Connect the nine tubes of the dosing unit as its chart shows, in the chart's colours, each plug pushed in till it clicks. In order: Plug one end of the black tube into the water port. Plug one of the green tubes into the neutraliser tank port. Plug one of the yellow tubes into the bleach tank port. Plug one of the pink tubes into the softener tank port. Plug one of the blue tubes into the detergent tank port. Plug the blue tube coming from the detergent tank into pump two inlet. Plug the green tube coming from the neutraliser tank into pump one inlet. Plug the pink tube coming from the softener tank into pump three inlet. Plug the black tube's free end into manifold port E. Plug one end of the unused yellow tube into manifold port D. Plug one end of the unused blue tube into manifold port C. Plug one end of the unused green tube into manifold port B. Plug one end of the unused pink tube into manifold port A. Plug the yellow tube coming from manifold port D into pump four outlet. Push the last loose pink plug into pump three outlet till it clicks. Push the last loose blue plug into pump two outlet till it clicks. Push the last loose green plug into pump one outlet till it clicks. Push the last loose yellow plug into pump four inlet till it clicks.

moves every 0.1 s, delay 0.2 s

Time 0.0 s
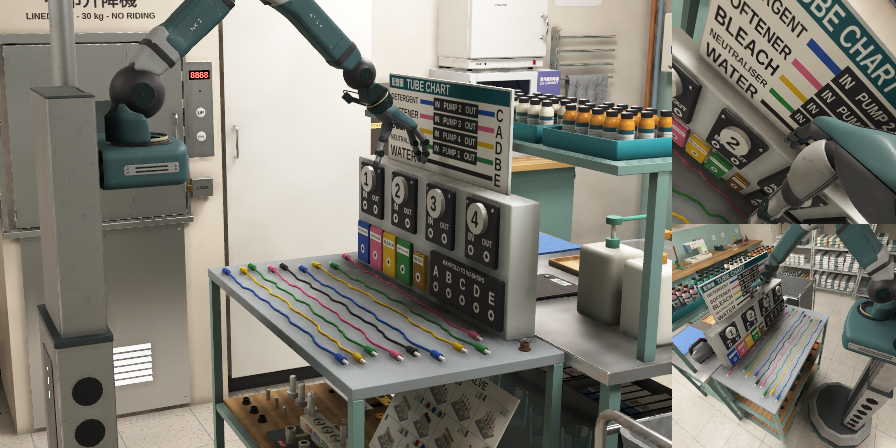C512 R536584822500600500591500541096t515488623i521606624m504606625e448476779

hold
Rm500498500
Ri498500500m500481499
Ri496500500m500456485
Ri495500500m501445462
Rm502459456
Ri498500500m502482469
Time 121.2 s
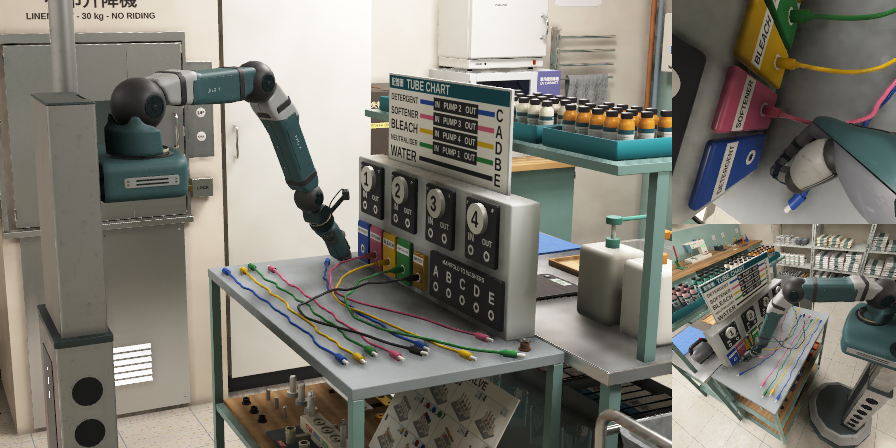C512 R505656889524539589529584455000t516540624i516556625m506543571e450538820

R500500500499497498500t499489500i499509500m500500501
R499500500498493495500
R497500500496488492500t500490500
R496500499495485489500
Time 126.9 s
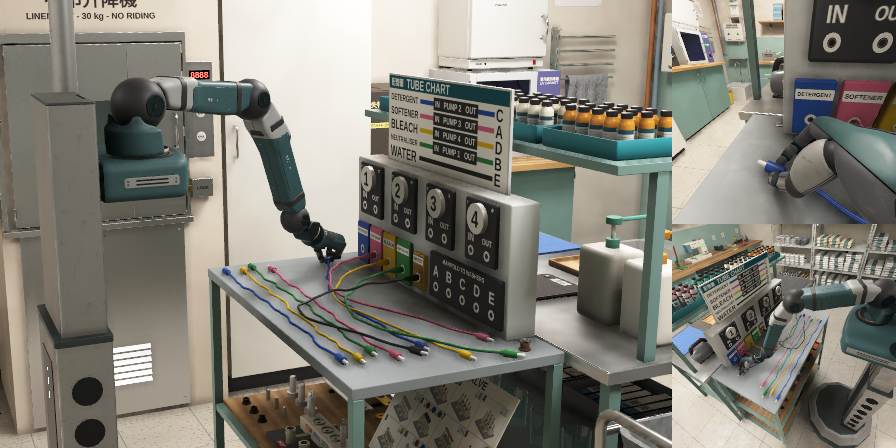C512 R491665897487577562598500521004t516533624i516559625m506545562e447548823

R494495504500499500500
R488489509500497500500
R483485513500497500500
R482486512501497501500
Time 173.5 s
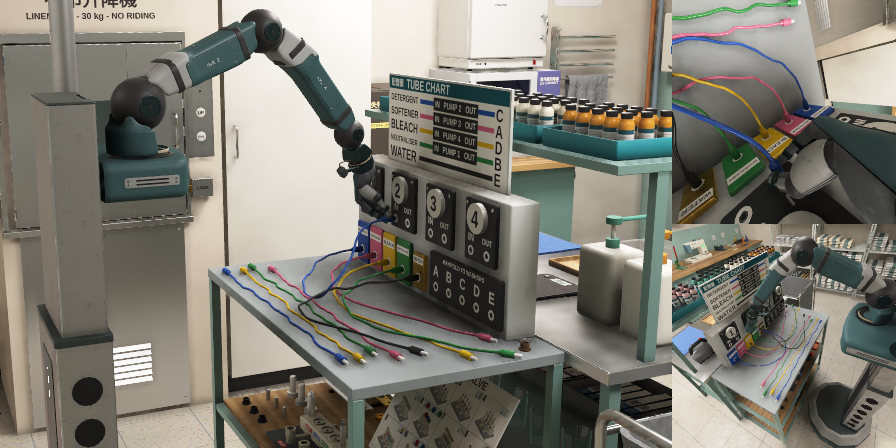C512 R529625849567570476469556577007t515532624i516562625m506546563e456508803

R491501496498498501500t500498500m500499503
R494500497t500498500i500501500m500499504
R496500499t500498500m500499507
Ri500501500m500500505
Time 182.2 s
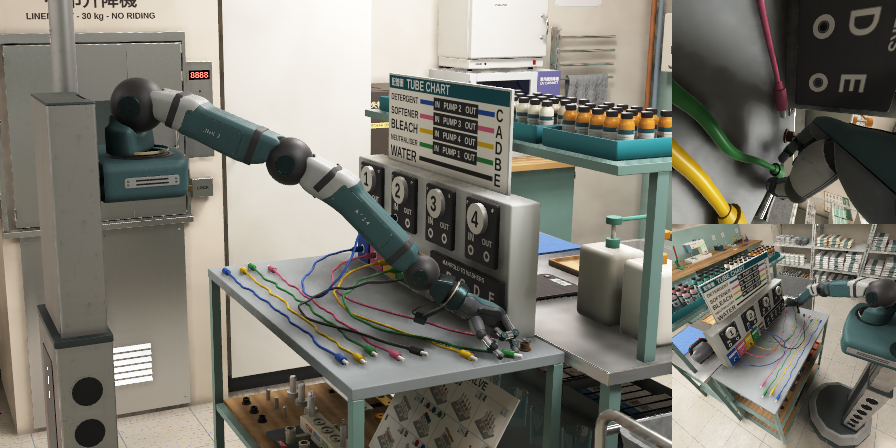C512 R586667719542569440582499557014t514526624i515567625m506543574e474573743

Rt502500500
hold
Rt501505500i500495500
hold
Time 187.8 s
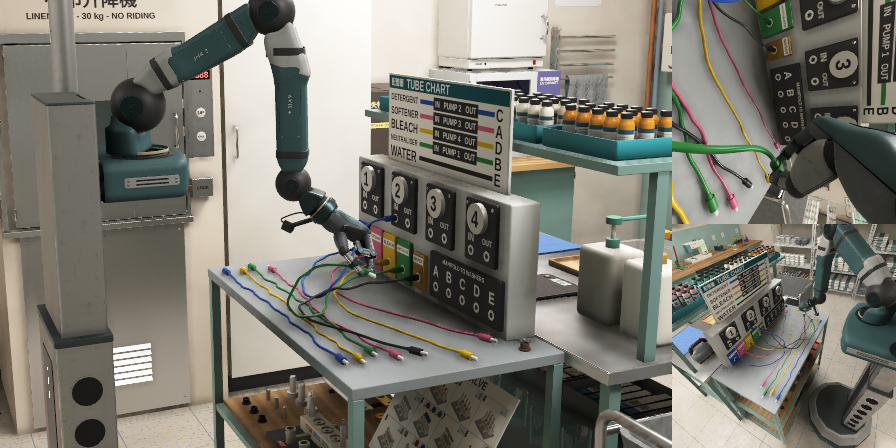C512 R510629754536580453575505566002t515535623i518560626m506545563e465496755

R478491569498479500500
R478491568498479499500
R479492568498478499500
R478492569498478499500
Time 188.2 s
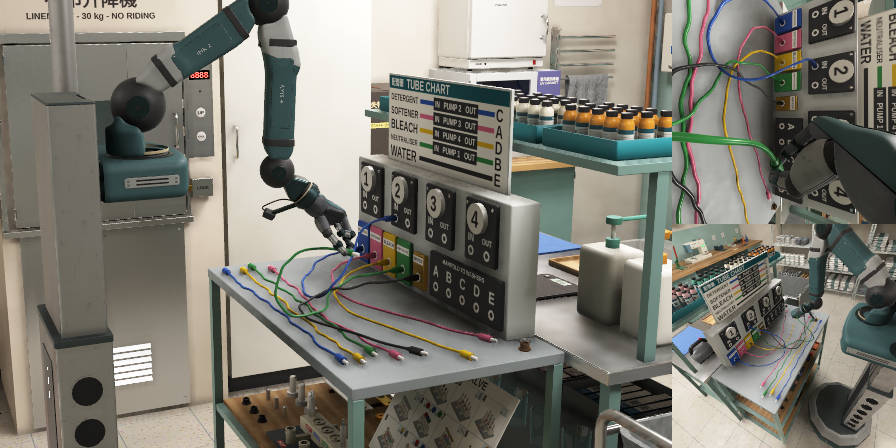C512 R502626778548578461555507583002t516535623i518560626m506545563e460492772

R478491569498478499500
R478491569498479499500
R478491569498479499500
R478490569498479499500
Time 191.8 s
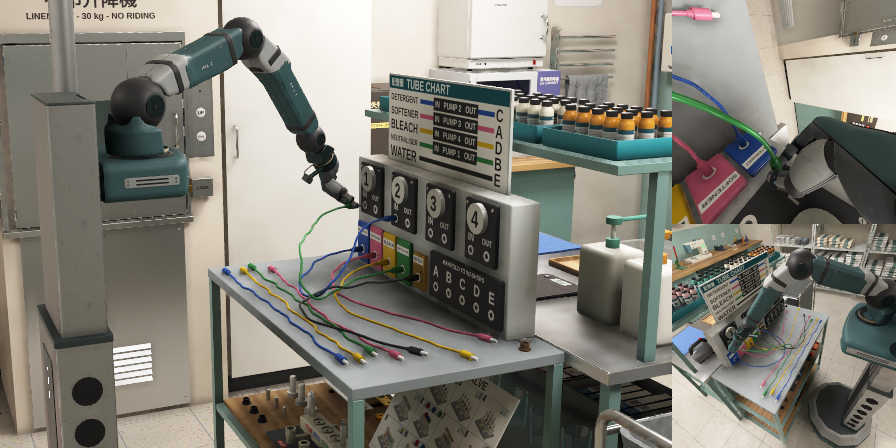C512 R509625889573568498470535589004t517534624i516560626m506545563e444513818

R504500501
R504500502
hold
hold
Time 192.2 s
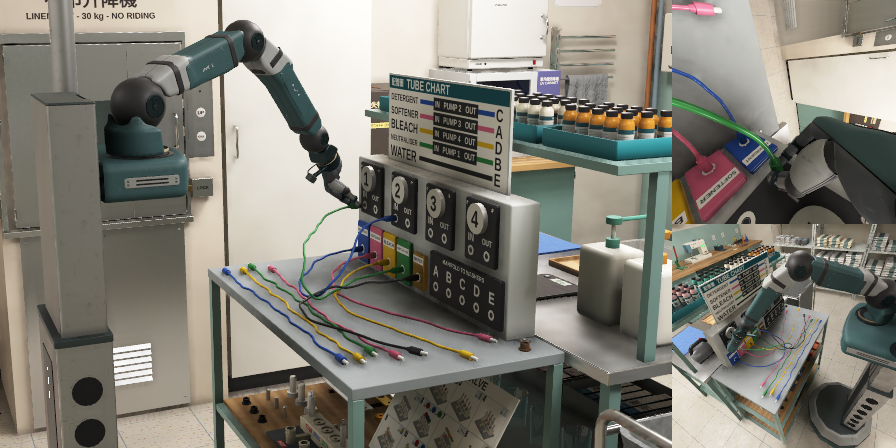C512 R511625890573568497470536588004t516533624i516559626m506545563e445514818

Rt501515495i503485494
Rt501518494i503482493
Rt501520492i503480491
Rt502523491i504478490
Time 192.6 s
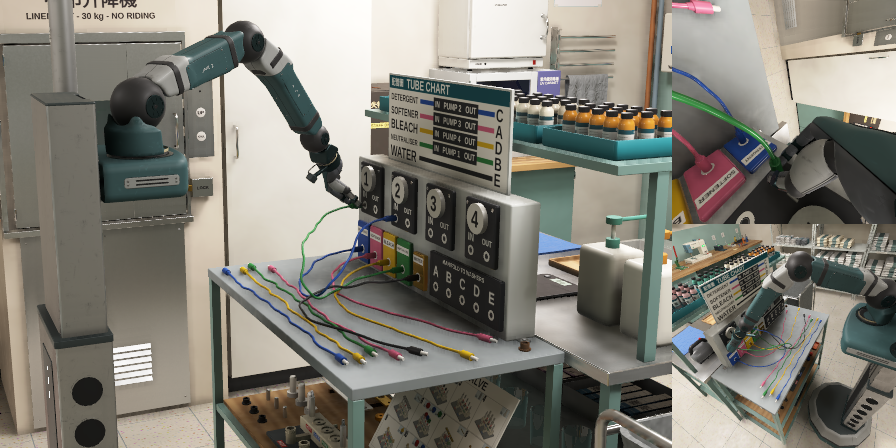C512 R511625890573568497470536588003t516533624i516559625m506545563e445515818

Rt502526489i505476488
Rt502526489i505474488
hold
Rt502526489
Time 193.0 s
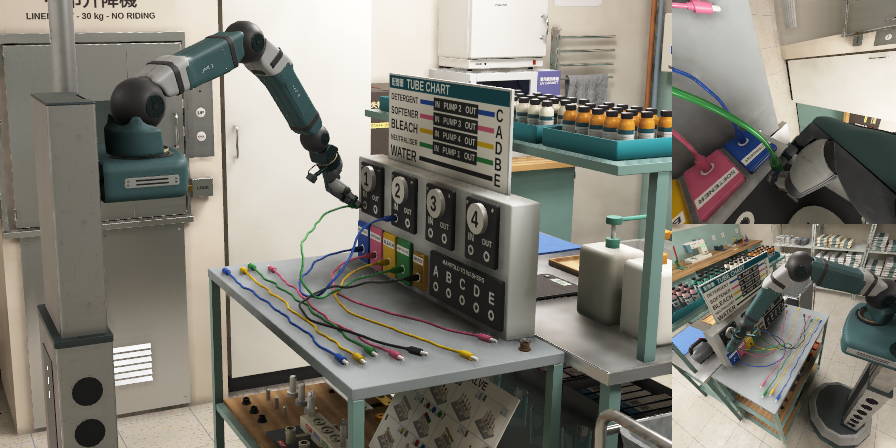C512 R511625890573568497470536588003t516534624i516558625m506545563e445515818

hold
Rt502523490i504476489
Rt502525489i504474488
Rt502526489
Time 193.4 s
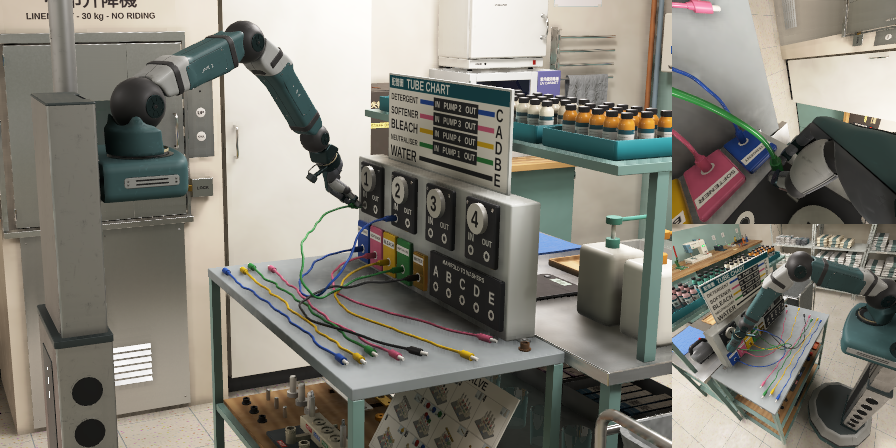C512 R511625890573568497470536588002t516534624i516559625m506545563e445515818

Rt502525490i504475488
Rt502518494i502481493
Rt501510497i500488496m500501499
Rt502512496i501487495
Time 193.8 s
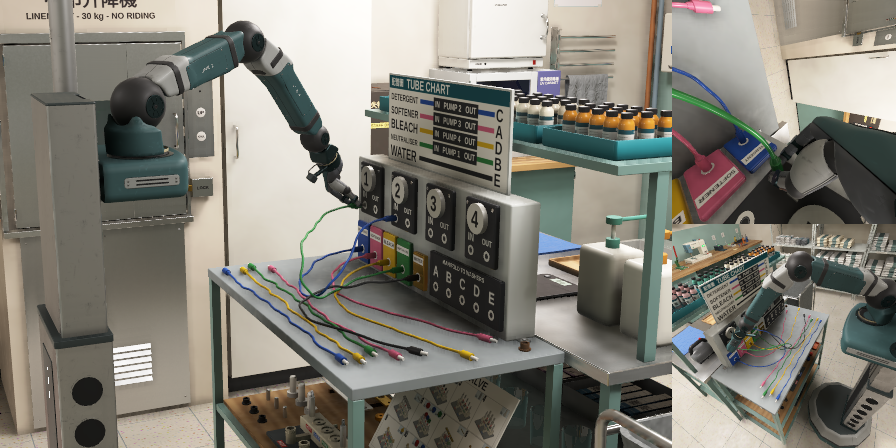C512 R511625890573568497470536588003t515534624i517559625m506545563e445515818

R502500500t502518494i503482493
R503500500t502521492i504479491m500500501
Rt503524490i505476489
Rt503527488i505473487
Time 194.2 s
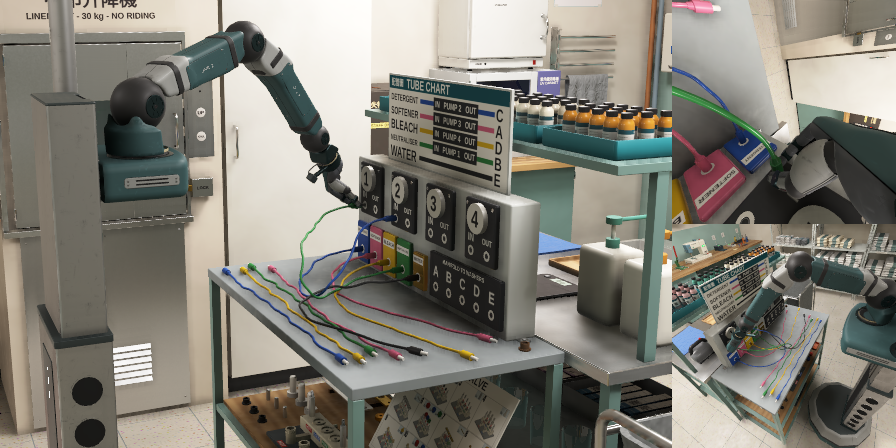C512 R511625890573568497470536588003t516534624i516559625m506546562e445515818

Rt503530487i505471485
R503499500
R504499501
R505500501t504529487
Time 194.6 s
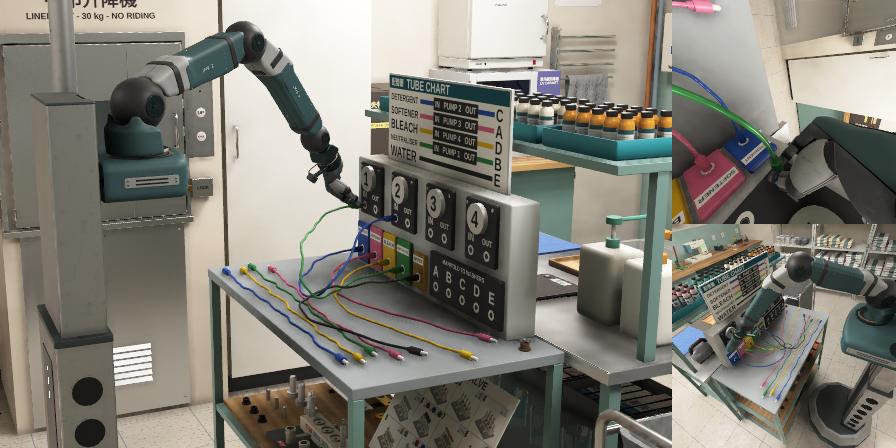C512 R511625890573568497470536588003t515534624i516559625m506546563e445515818

R506500501
R507500502
R507500501
R504500500
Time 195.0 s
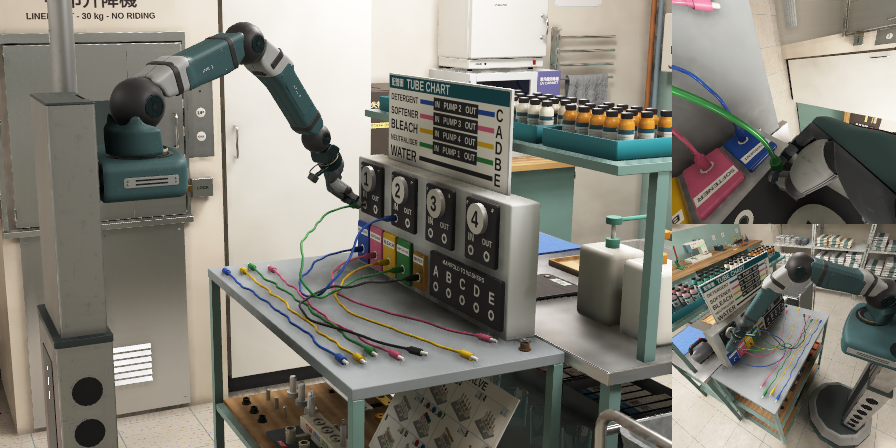C512 R512625891573568497470537588003t515534624i516558625m506546563e445516818

hold
hold
hold
hold
R502500500t503524490i504476489
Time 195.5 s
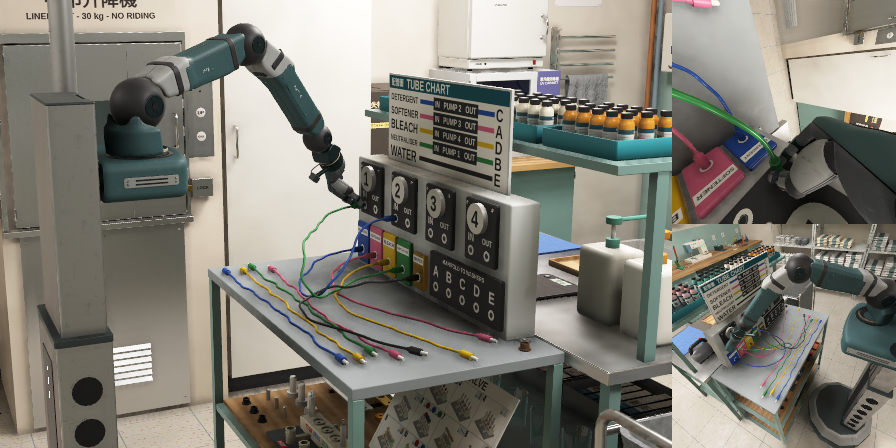C512 R513625891573568497470537588003t516534624i516559625m506546563e445516818

R500500500500500500500t501509497i501491497
R498500499499499500500t500499500i500501500
R496500498498499500500t500497500i500503500
R491500496496497501500t500496500i500504500
R487500494495495501500
R488499494495495500500i500501500
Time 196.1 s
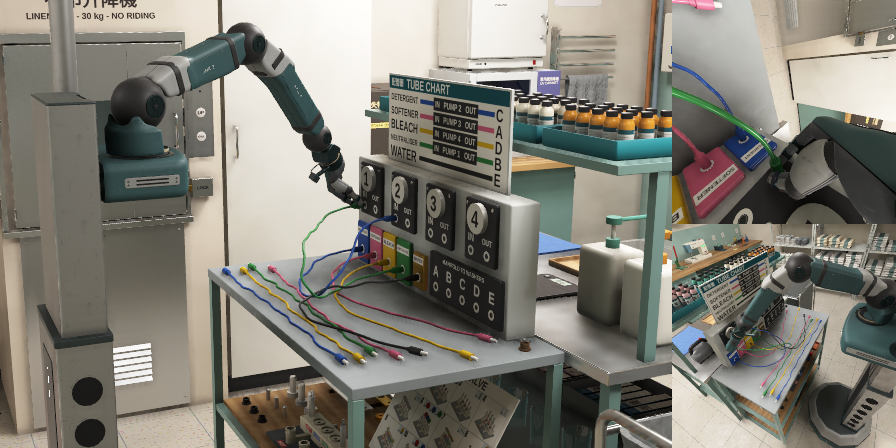C512 R511625890573568497468539586008t515531624i516562625m506546563e445515818

R491499496496496500500i499501500m500498504
R495500498m500497505
Rm500499505
Rm500500503
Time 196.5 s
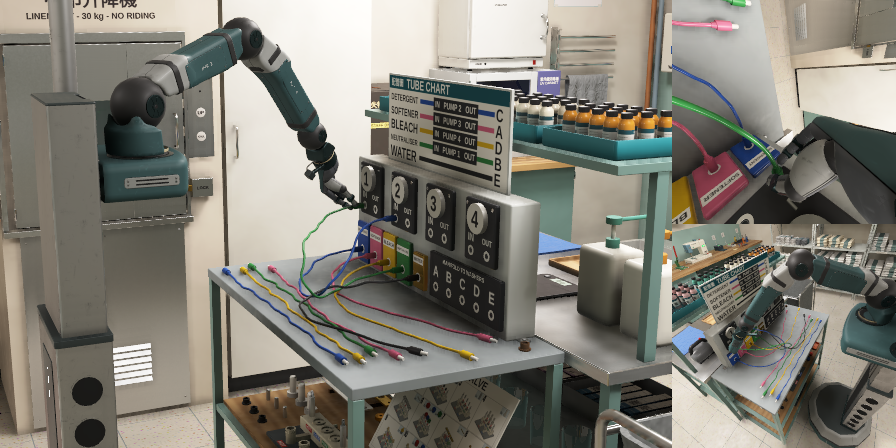C512 R507625888573568497463544582009t515530624i516564625m506544566e443512818

Rm500500502
Rt500504500i500495500m500500506
R500501499
R500502499i501495500
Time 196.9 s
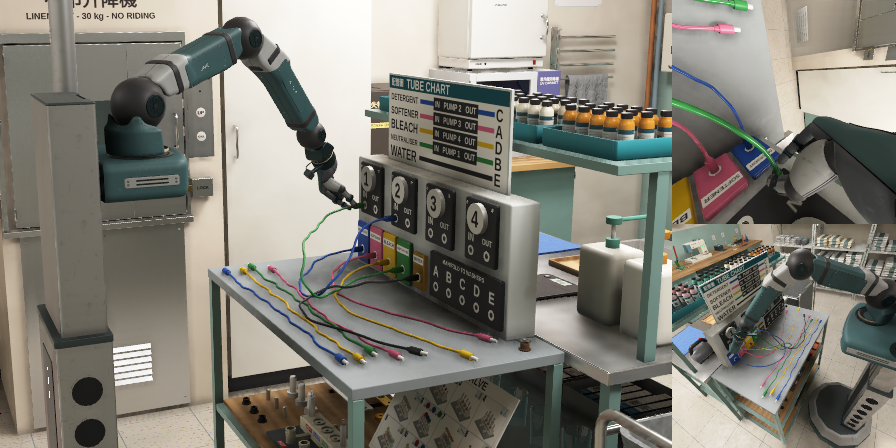C512 R507625888573568497463544582006t515531624i515562626m506543572e443512818

Rt500503501i501495500
Ri501495500
Rt499504500i500495500
R500500500t499506500i500495500
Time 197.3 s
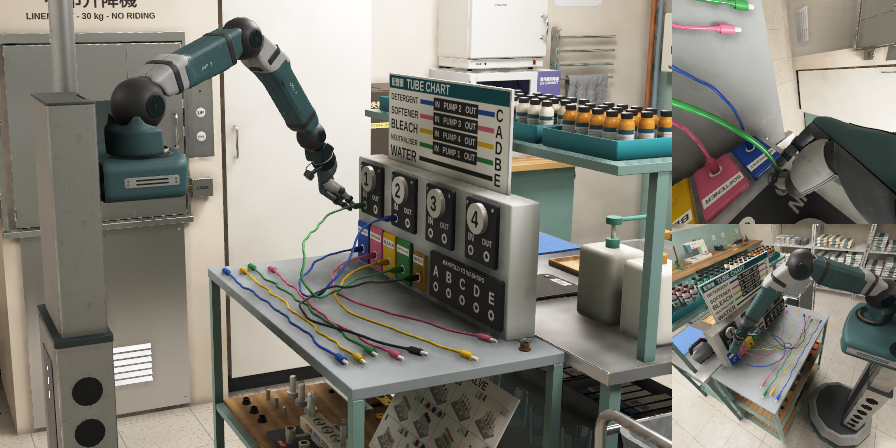C512 R507625888573568497463544582001t515534625i516557626m506543574e443513818

Rt500507498i501493498
Rt502522492i504479491m500500498
Rt504535484i507466482m500500497
Rt505538481i508464479m500500497
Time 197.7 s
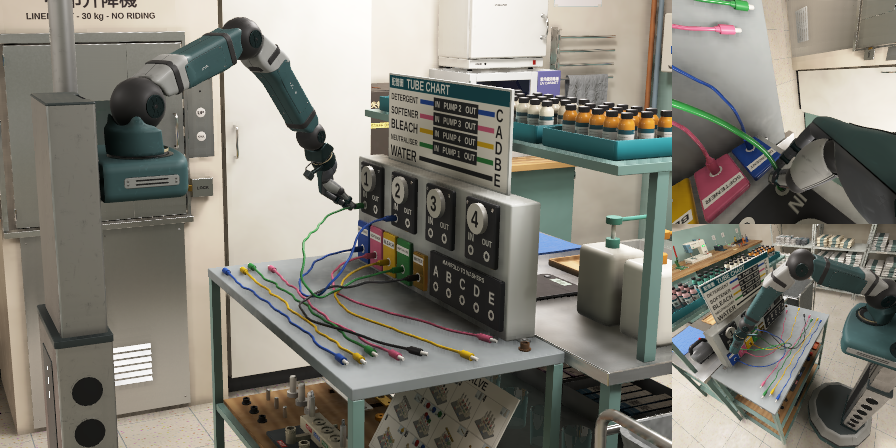C512 R507625888573568497463544582000t515536625i516555626m506543574e443513818

Rm500500497
Rm500500497
Ri508464479m500500497
R502500501m500500497
R503500502
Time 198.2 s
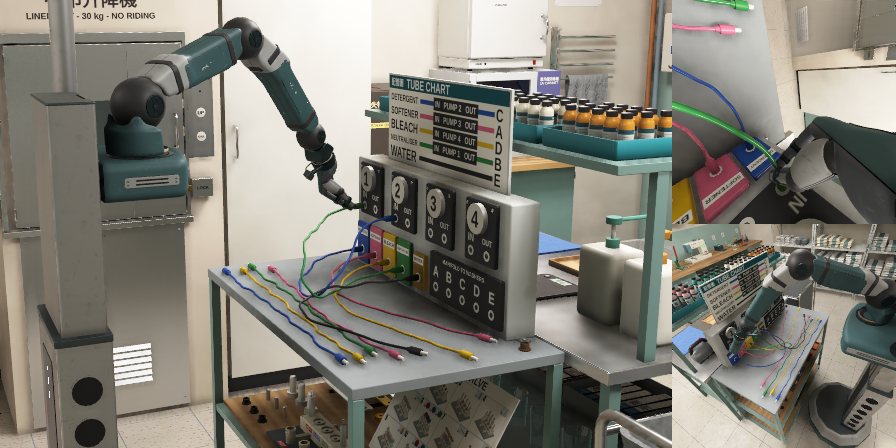C512 R507625888573568497463544582000t516538625i516555626m506544568e443513818

R506499503m500500497
R508498504500501500500
R510498505m500500497
R512498505
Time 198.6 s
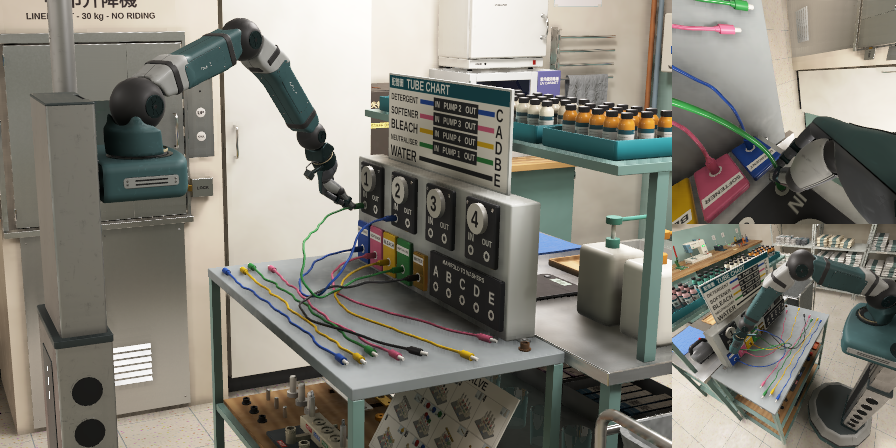C512 R507625888573568497463544582000t516538625i516555626m506544565e443513819

R515498505
R517497506501501499500m500501499
R517497506
R516498505
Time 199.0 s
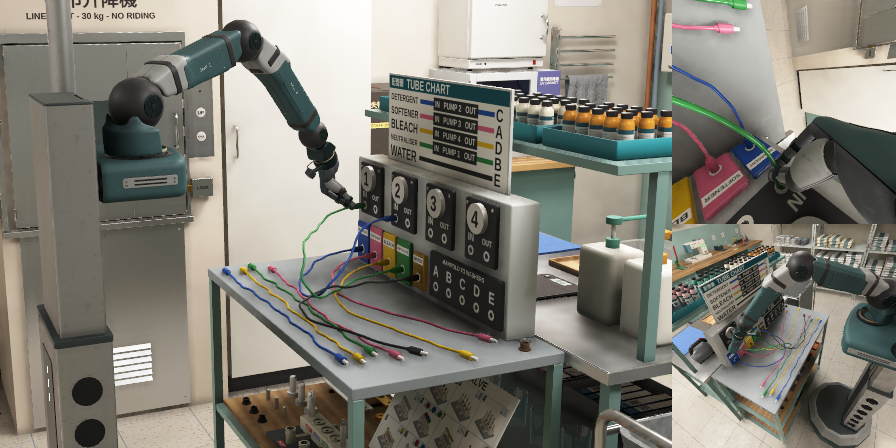C512 R508625889573569496463544582000t517538625i517555626m506544563e444515819

R514498503
R515498503501501499500
hold
hold
R506500501502500498500
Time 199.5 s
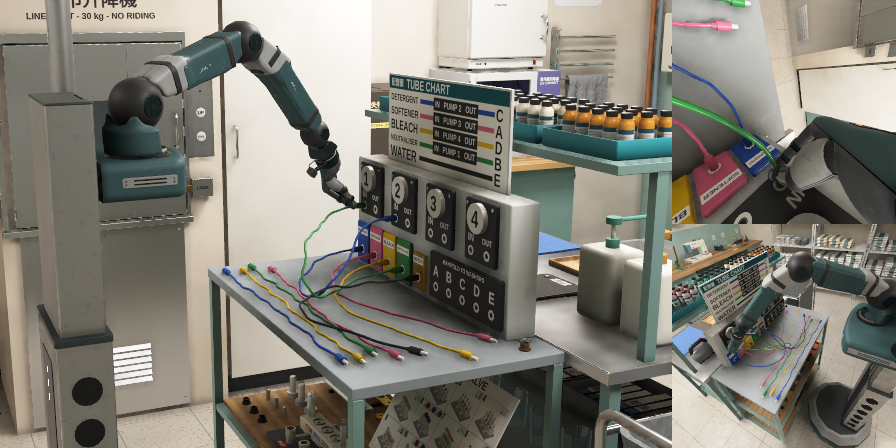C512 R509625889572569495463544582000t518538625i517555626m506545563e444515819

R499502499502499498500
R499503499501499499500
R499502500
hold
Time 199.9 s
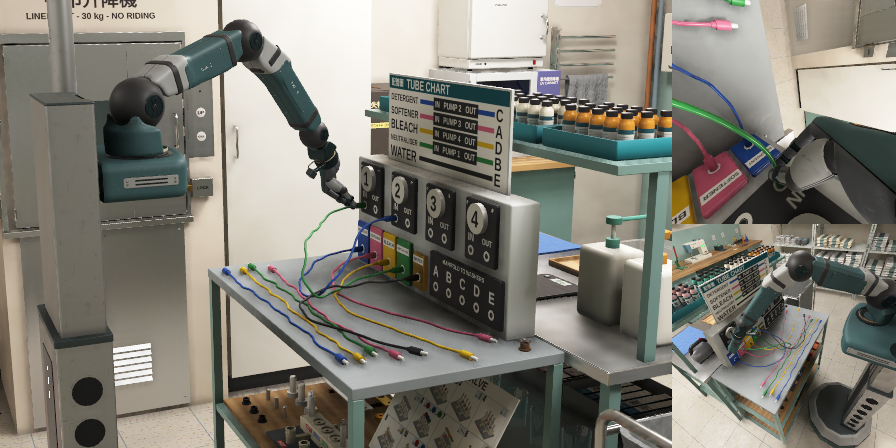C512 R508625889573568497463543582000t517538625i516555626m506545563e444513818

hold
R500501500t503536481
R499500500t501526488i505473487m500500502
R495493502500499500500t499507496i501494496m500499504
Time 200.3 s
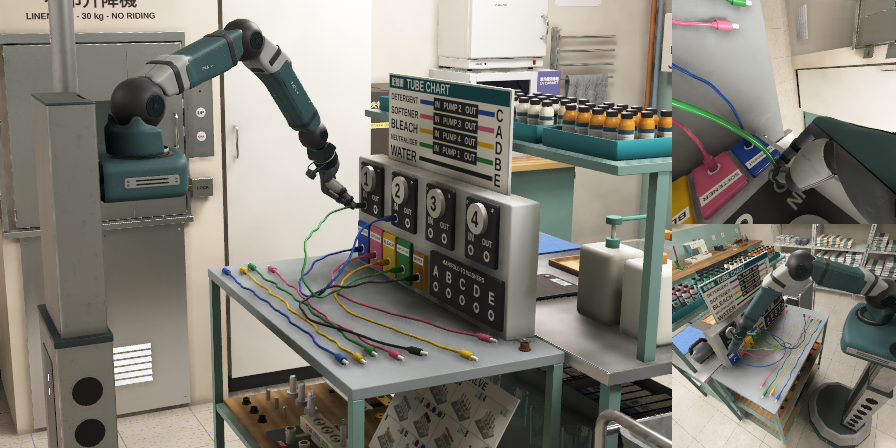C512 R508625889573568497463543582000t517538625i516555626m506545563e444513818

R491485503500498500500t499493499i499508499m500499509
R485477501500498500500t499491500i499511499m500499506
R480471495m500500503
R478469484501500501500i499506501m500500502
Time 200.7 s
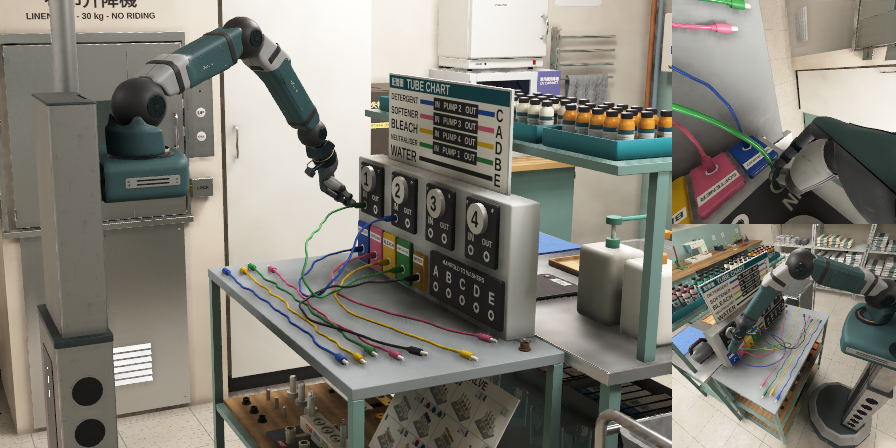C512 R506621890573568498462544582000t516537623i516556624m506543569e441509818

R480471472501504502500t500498500m500500502
R496483457504513505500m500500502
R516498445506521507500i500499500m500500502
R529507440507526508500
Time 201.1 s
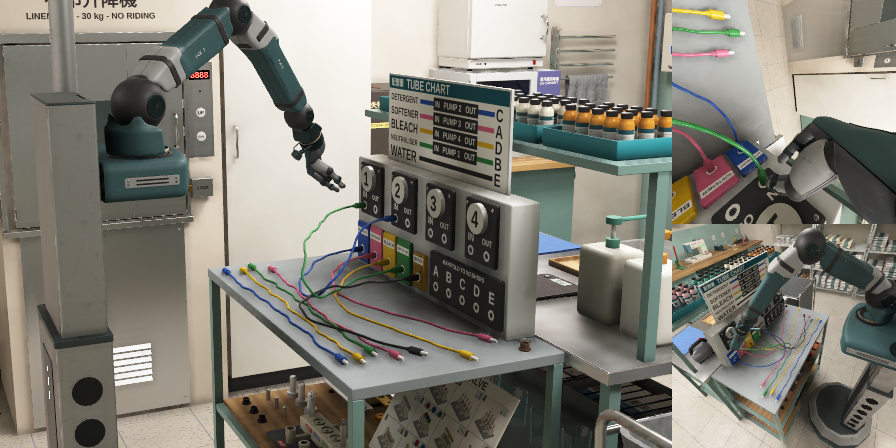C512 R497609879571570495466540585011t515529624i515566626m507543572e437494810

R533508439507527508500
R533505438508528507500
R532503438509528507500
R533501437509528506500
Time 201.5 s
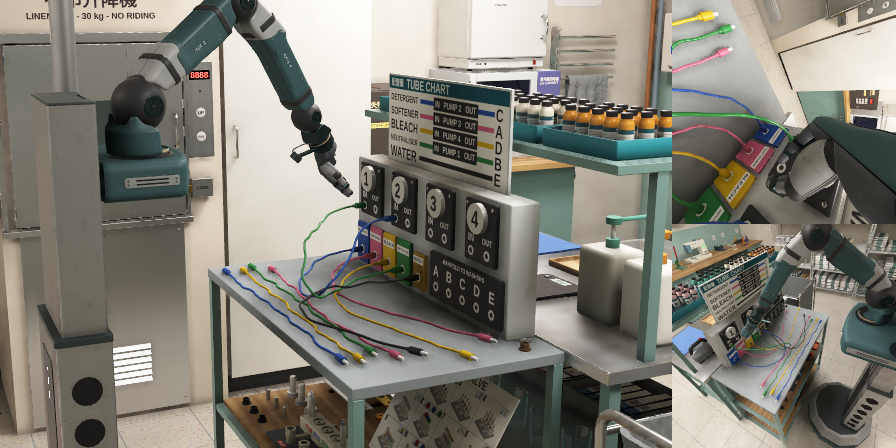C512 R508612857559578480493529595011t515528624i515565626m507543574e444491801

R533501437509528506500
R533501437509529505500
R533500436510529505500
R533500436510529504500
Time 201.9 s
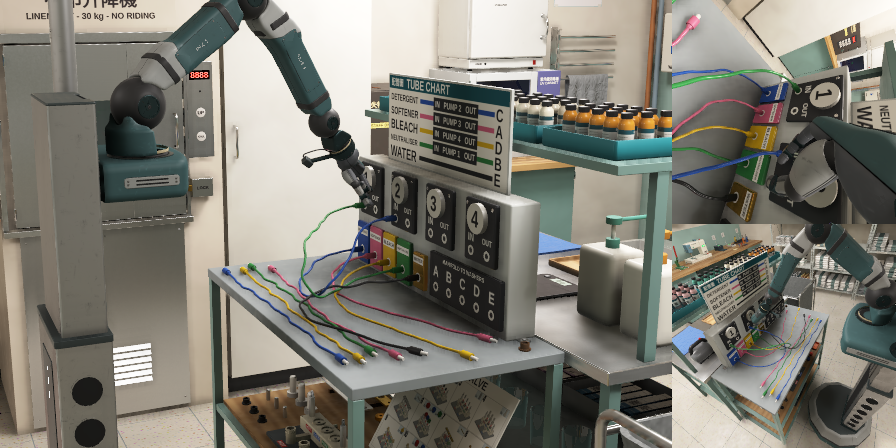C512 R521613831541586471531517594011t515528624i515565626m507543574e451489789

R533500435510529504500
R533500435510528503500
R532500435510528502500
R532500435511528502500
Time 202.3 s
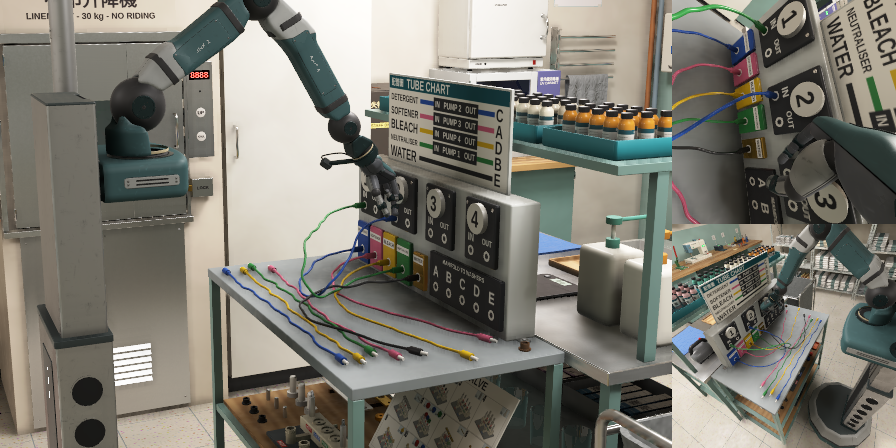C512 R534613806522593471566508575011t515528624i515565626m507543574e457490777

R532501434511528501500
R532500433511527500500
R530501434511527500500
R530500434511527500500
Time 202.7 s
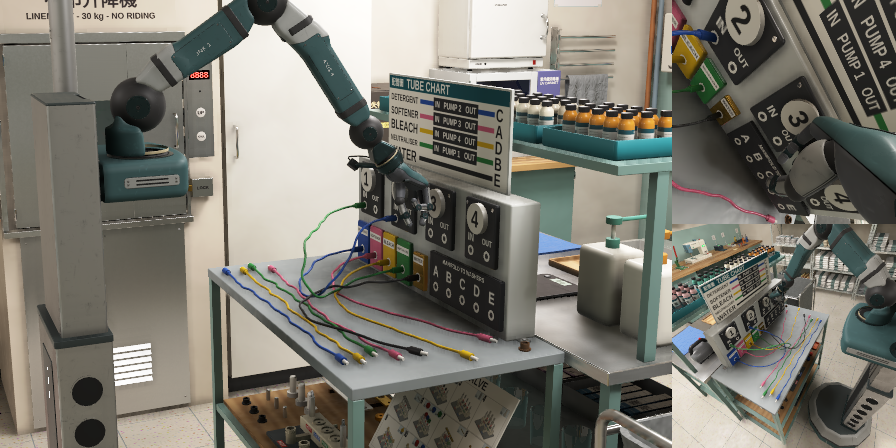C512 R547614780509598480590500543011t515528624i515565626m507543574e463494764

R529503436511525499500
R526511443509522499500
R521523452508518499500
R514536469505511499500
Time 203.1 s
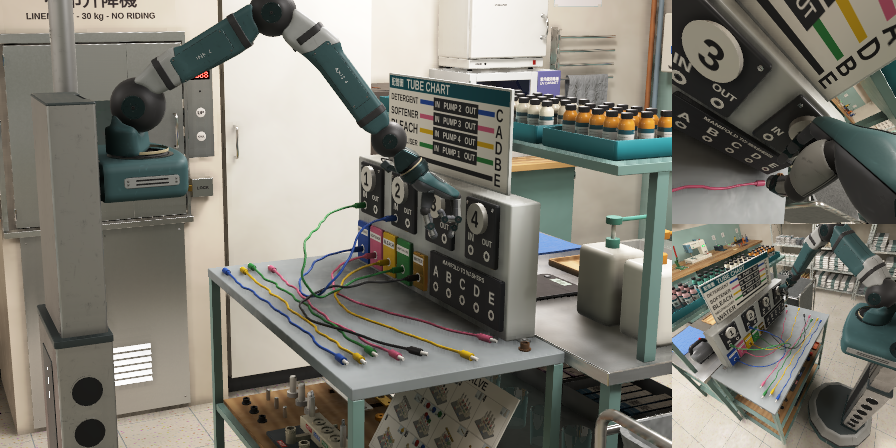C512 R559615754504600494600496506011t515528624i515565626m507543574e468501753

R507545485502505499500
R502550495
R500550499
R499548500
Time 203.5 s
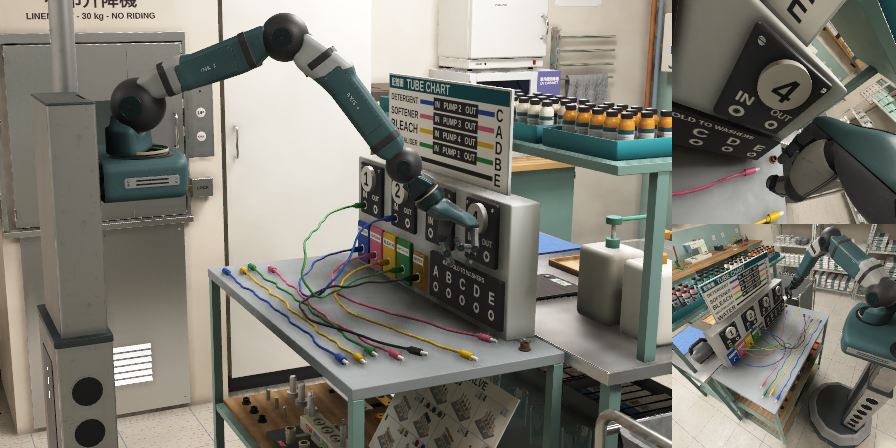C512 R564633744504600500600496491011t515528624i515565626m507543574e475516748

R499544500500500499500
R499535500
R500524500
R500512500
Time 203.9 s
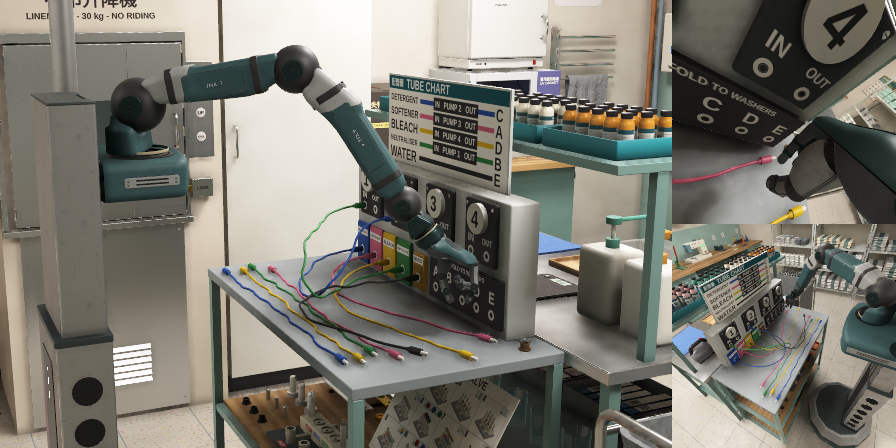C512 R564651744504600500599496491011t515528624i515565626m507543574e479530748

hold
hold
hold
Rt504502500i500503500m500500502
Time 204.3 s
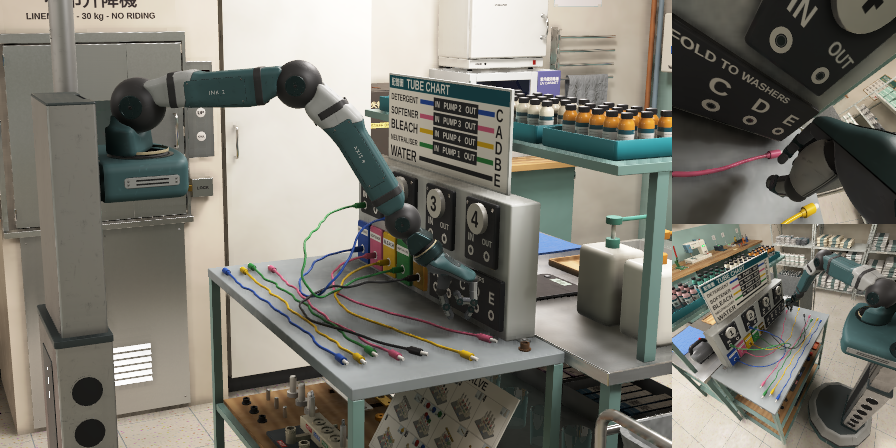C512 R564654744504600500599496491011t515528624i515565626m507543574e479533748

Rt528515497i499522500m499500514
Rt546533485i503552492m497528545
Rt545549469i508566477m495580544
Rt520556457i509550475m497601515
Rt495547462i509527480m501577487
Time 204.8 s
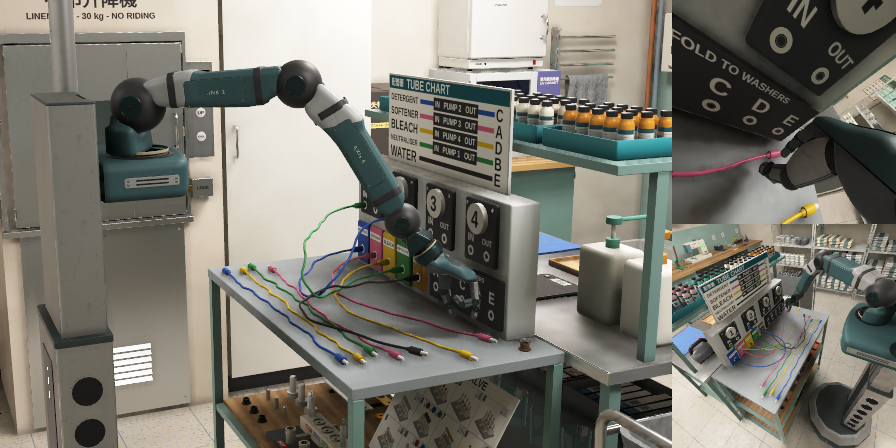C512 R564654744504600500599496491020t561557612i518614619m503571621e479533748

Rt489527478i505518485
Rt493509493i503509494m502508494
Rt498496507i503506497m501477513
Rt493488514i503496504m500420511
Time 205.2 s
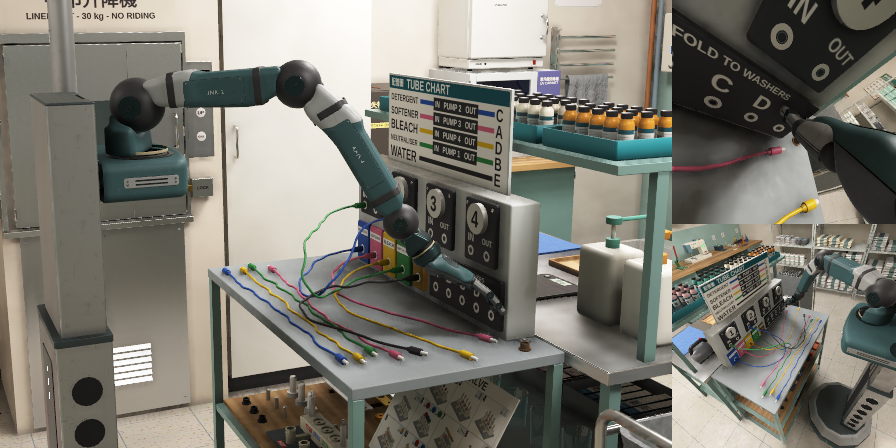C512 R563655743503600500599497490020t560602575i521628610m504647609e479533747

Rt483483517i506487508m501397472
Rt477482512i508487507m501424444
Rt482488506i505490505m501471450
Rt490493502i503494503
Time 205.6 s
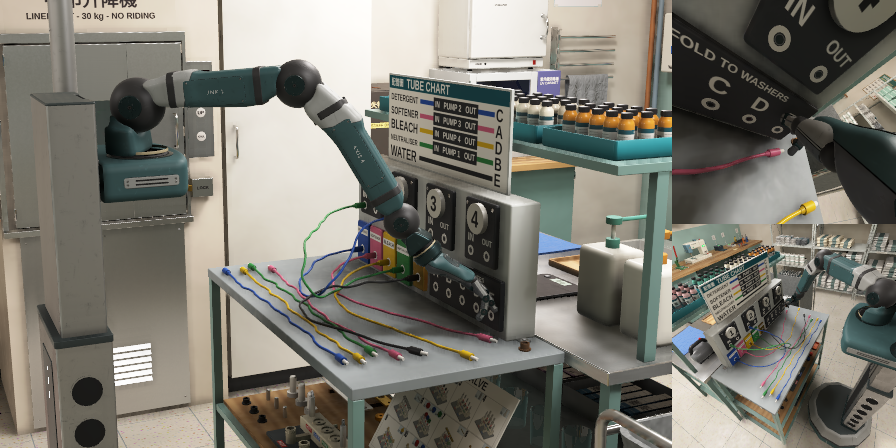C512 R564654743504600500599496491000t547588591i525619617m505551604e479533748

Rt496498500m500500493
Rt499498500m500501495
R500505500i500499500m500501496
R500513500t500498500m500501497
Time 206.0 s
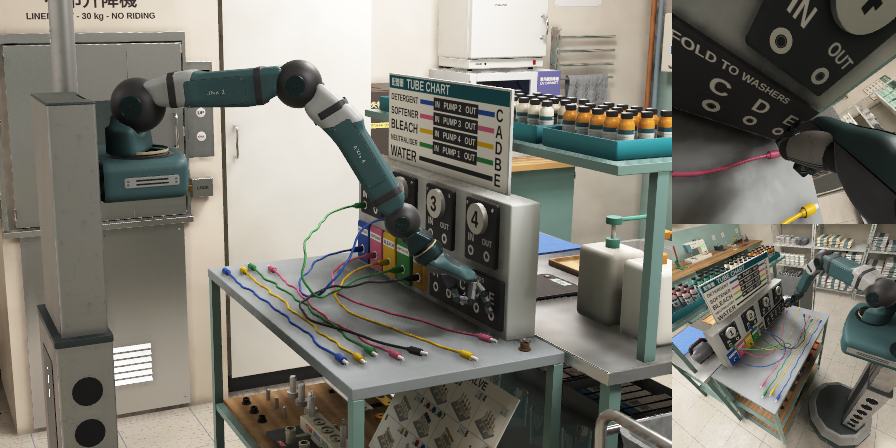C512 R564654744504600500599495491000t533580594i529610621m505539568e479533748

R500521500
R501524501
R500523501
R500519501
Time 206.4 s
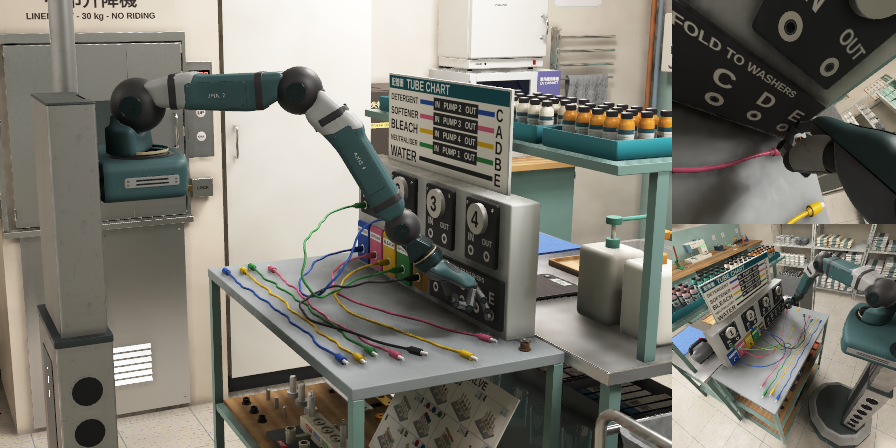C512 R564660744504600500599496491000t533578594i529610621m505540564e480540748

R498513499
R496509498
R493506496500501500500
R490503494
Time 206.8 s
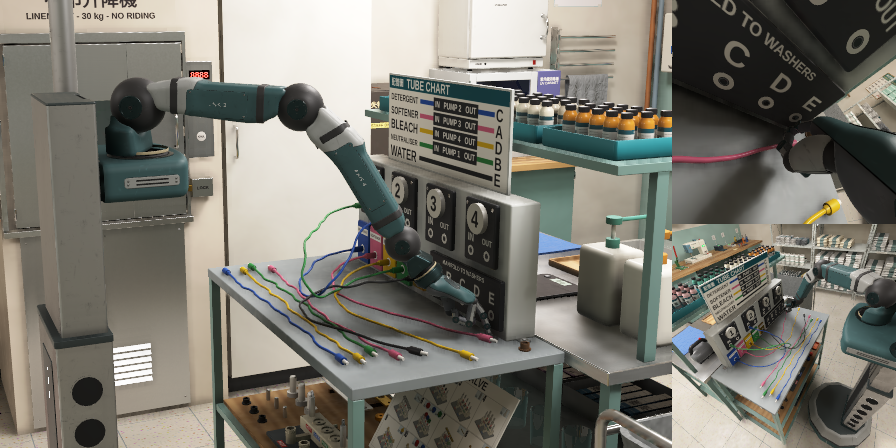C512 R564667744504600500599496491000t533578594i529610621m505540564e480546748

R487500492500502500500
R486500491
R488497492500501500500
R492491495500501500500
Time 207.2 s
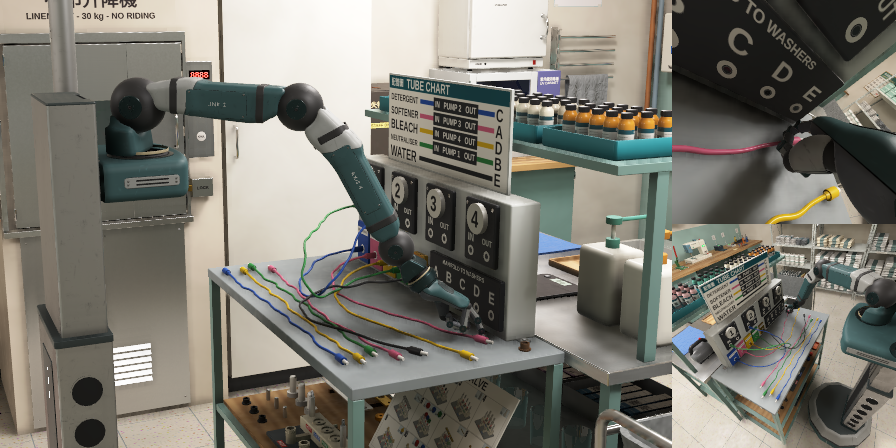C512 R559669741505600499599495489000t533578594i529610621m505540564e480543746

R496484497
R499478499
R501476500
R502478501
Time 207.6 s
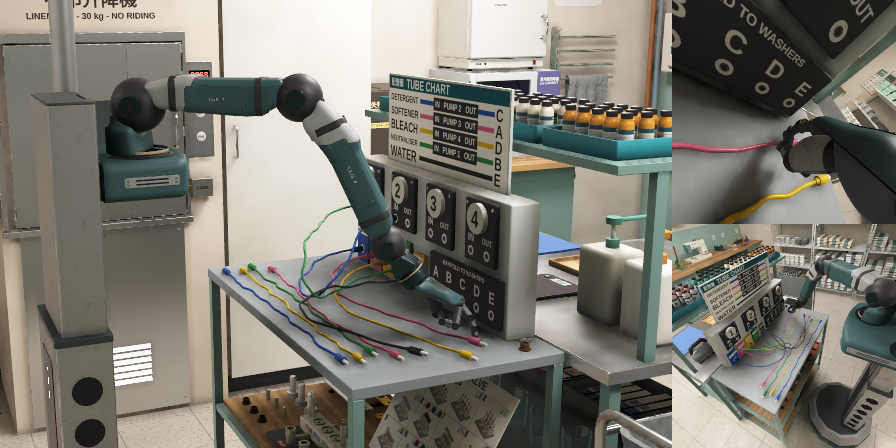C512 R557663739505600499599495488000t533578594i529610621m505540564e479536745

R502485500
R501493500
hold
hold
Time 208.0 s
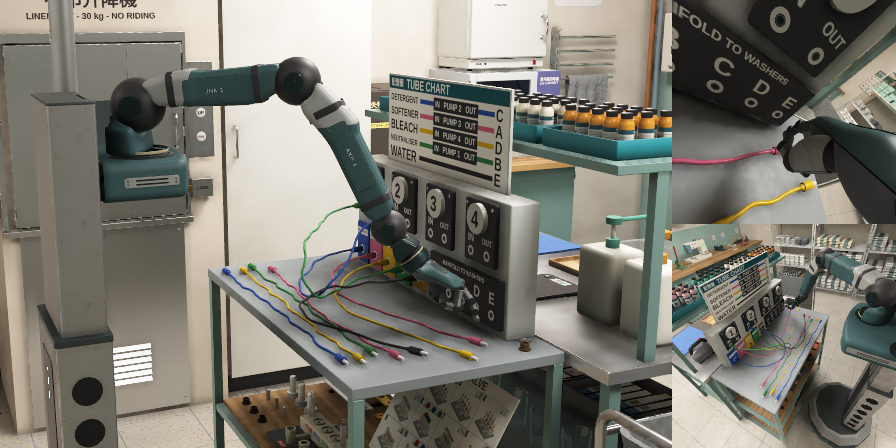C512 R557656739505600499599495488000t533578594i529610621m505540564e479531745

hold
Rt500494508i498499501m500500501
Rt497473524i493498502m500501503
Rt490436532i489497502m501501505
Rt486424521i490496502m501503508
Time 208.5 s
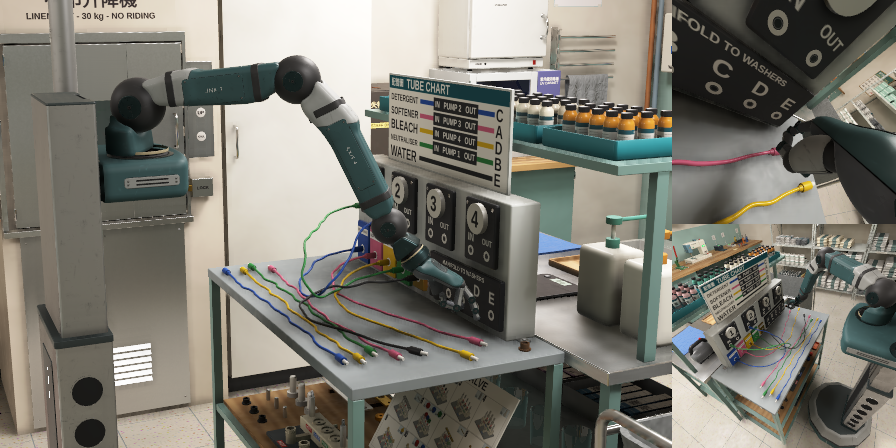C512 R557656739505600499599495488000t533570604i526610622m505540565e479531745

Rt485437505i493497501m501502507
Rt490464496m500502505
hold
hold
